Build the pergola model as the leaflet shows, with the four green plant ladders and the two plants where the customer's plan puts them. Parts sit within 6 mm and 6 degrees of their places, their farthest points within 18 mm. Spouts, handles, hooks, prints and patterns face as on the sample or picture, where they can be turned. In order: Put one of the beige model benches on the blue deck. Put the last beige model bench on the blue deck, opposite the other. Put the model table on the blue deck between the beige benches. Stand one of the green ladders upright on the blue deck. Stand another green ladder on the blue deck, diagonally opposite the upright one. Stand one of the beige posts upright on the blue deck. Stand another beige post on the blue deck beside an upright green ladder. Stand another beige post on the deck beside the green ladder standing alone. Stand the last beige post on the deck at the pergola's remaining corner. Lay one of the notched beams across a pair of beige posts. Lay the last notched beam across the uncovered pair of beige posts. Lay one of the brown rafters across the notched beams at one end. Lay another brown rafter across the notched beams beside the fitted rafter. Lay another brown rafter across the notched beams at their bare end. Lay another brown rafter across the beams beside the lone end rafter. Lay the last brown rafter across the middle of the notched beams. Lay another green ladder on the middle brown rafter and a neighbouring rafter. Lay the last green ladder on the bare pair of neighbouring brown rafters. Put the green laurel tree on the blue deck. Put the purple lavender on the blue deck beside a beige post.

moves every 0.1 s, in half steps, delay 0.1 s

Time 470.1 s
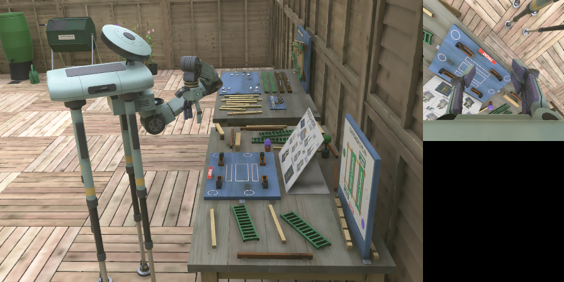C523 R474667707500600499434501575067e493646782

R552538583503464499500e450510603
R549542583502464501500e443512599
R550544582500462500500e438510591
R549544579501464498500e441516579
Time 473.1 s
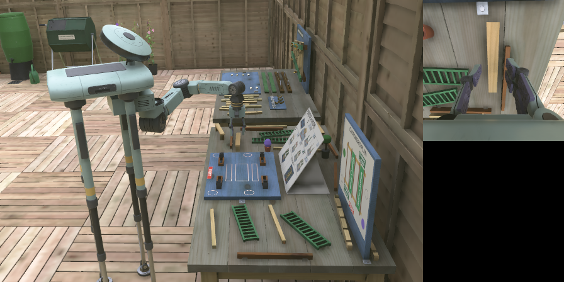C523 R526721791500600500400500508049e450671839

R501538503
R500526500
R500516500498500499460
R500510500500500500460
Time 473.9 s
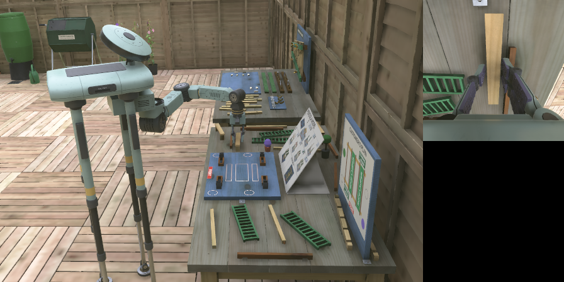C523 R526730792500600500400500508028e450676840

hold
R500488500
R501474498
R501460494
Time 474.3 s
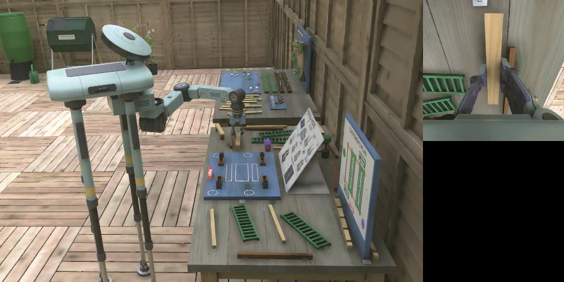C523 R526729792500600500400500508023e450675840

R502452480
R508462454
R513476425
R519488407
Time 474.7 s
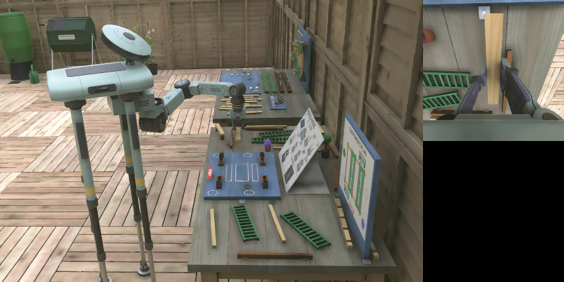C523 R527721787500600500400500508023e453670838

R518494400
R519498398498498499500
R518500400
R519500398
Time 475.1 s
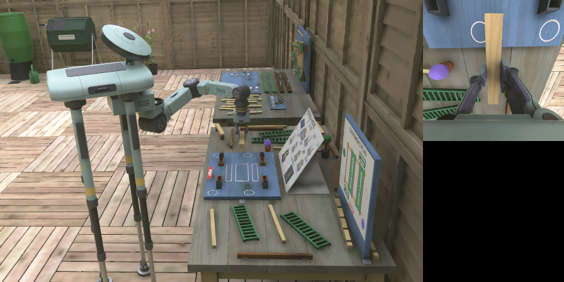C523 R531719766500600500400500507023e467667829

R517500397
R517500397
R519500398500498500500
R519500398
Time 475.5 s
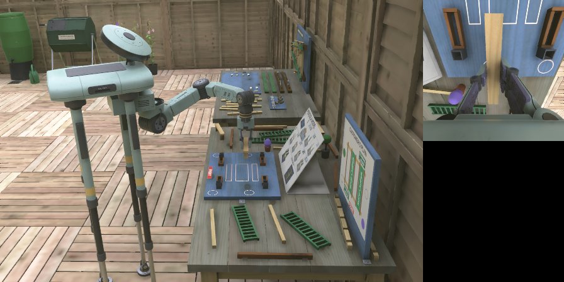C523 R534719743500600500400500507023e481665816

R519500398
R519500398
R518502400
R516506408499498497500
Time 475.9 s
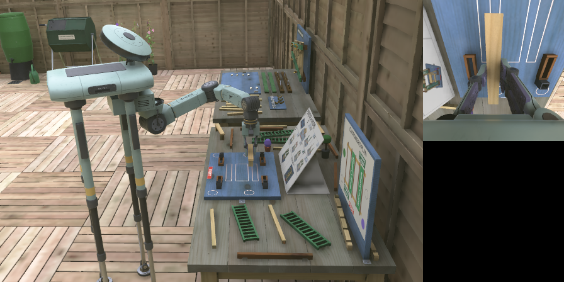C523 R539719720499600500400499506023e494664798

R515508421
R510512450
R504514477
R502510492
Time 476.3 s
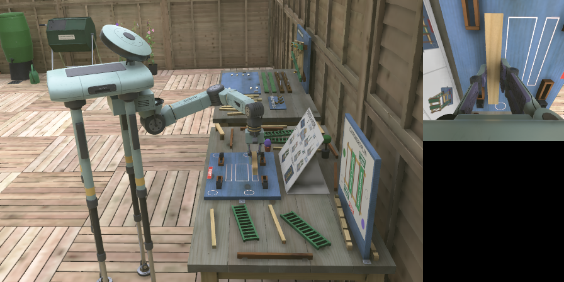C523 R542721703500600501400500505023e500665783

hold
hold
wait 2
R500506500
R499510502
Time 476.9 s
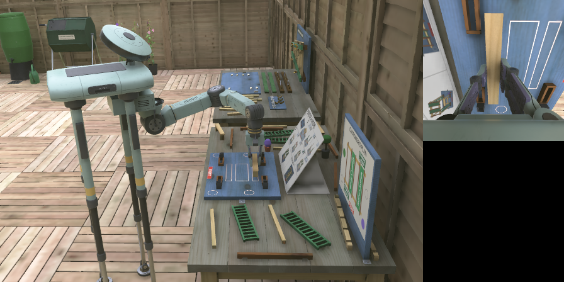C523 R542722702500600500400500505023e500665782

R499512502
R499512502
R500510500
R500506500
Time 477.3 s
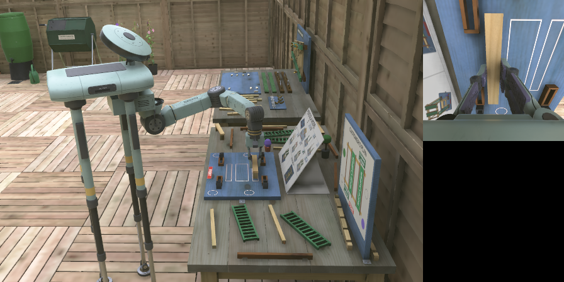C523 R542725703500600500400500505023e500666783

R500504500
R500504500500500500517
hold
hold
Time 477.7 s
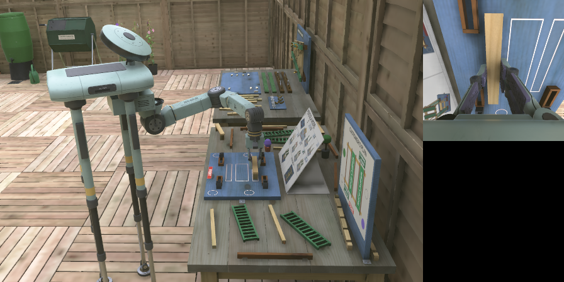C523 R542726703500600500400500505024e501667783

hold
hold
hold
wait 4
R500488500
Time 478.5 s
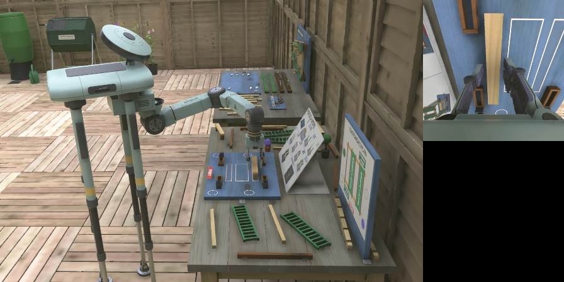C523 R542726703500600500400500505041e501667783

R500474500
R498458503
R496450511500500500508
R489460540
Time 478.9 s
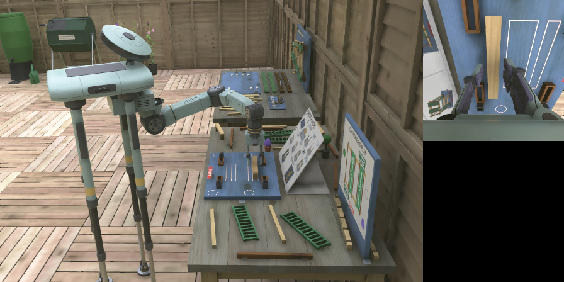C523 R541721703500600500400500505041e500664783

R478476566500498500500
R474490586500494500500
R469494598499494502500
R468498597499494502500
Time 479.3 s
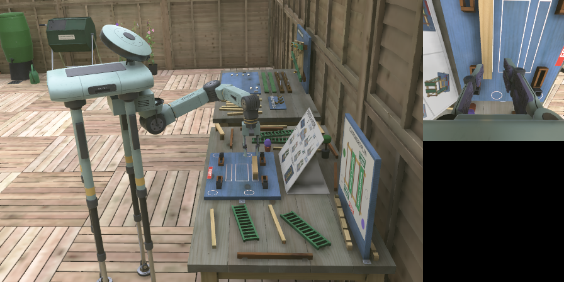C523 R538715716501600500400501503041e494661795

R467500598502494501500
R467500601502494501500e441508579
R467500601501494503500e438514575
R469502598501494503500
